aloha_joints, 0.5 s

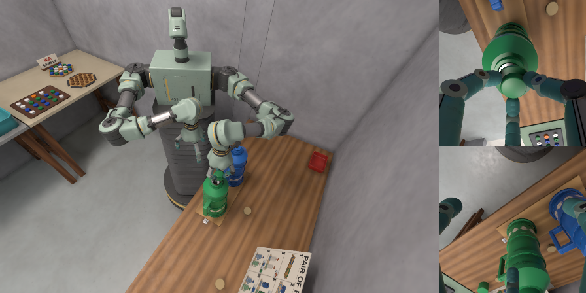R joints 90 3 -78 112 -131 127 161, 348 62 295, 0 0 -100, 11 99 0, 127, tips 0 -72 147, 62 35 147, -62 36 147. L joints 92 36 -75 100 -135 134 87, 500 179 332, 0 0 -100, 30 95 0, 31, tips 0 23 147, 21 -12 147, -21 -12 147. Torso joints 427. Base. Camera 923 148 1025, -63 4 -78, 1 100 4
[1.612, 0.624, -1.309, 1.740, -2.364, 2.343, 1.525, 0.22, 0.000, 0.023, 0.147, 0.021, -0.012, 0.147, -0.021, -0.012, 0.147, 1.567, 0.044, -1.360, 1.957, -2.281, 2.215, 2.816, 0.89, 0.000, -0.072, 0.147, 0.062, 0.035, 0.147, -0.062, 0.036, 0.147, 0.427, 0.000, 0.000, 0.000]

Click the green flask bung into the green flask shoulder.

[1.584, 0.602, -1.307, 1.738, -2.374, 2.315, 1.545, 0.11, 0.000, 0.012, 0.142, 0.006, -0.003, 0.140, -0.006, -0.003, 0.140, 1.568, 0.044, -1.359, 1.957, -2.281, 2.215, 2.817, 0.89, 0.000, -0.071, 0.147, 0.061, 0.035, 0.147, -0.062, 0.036, 0.147, 0.427, 0.000, 0.000, 0.000]
